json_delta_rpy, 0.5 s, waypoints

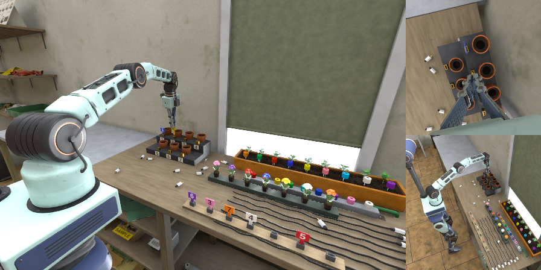R 727 213 174, 11 8 -99, 99 1 11, 2. Base. Camera -149 -494 516, 82 46 -35, 49 -87 -1

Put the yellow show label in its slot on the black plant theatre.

{"arm": {"position": {"x": -1.4, "y": 1.3, "z": -18.1}, "grip": 0.00}}
